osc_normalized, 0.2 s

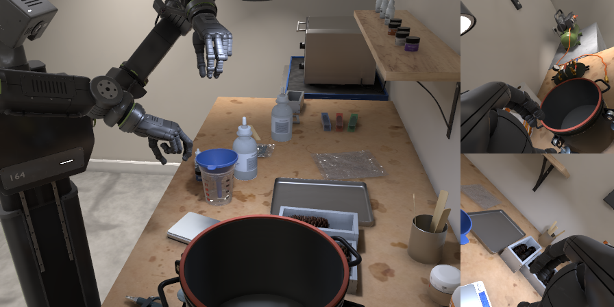R 389 219 1136, 6 20 -98, 52 83 20, 35, tips 13 16 104, 20 63 105, 5 63 105, -8 34 56, -18 33 50. L 449 280 1328, 20 -17 -97, -97 13 -22, 35, tips 13 -16 104, 20 -63 105, 5 -63 105, -8 -33 55, -18 -33 50. Camera 1178 -180 1575, -74 51 -44, 58 81 -3

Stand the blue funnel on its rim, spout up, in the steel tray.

[-0.188, 0.218, -0.064, 0.042, -0.037, 0.265, 0.12, 0.000, 0.000, 0.000, 0.000, 0.000, 0.000, 0.000, 0.000, 0.000, 0.000, 0.000, 0.000, 0.000, 0.000, 0.000, 0.012, -0.020, 0.027, 0.000, 0.000, 0.000, 0.12, 0.000, 0.000, 0.000, 0.000, 0.000, 0.000, 0.000, 0.000, 0.000, 0.000, 0.000, 0.000, 0.000, 0.000, 0.000]
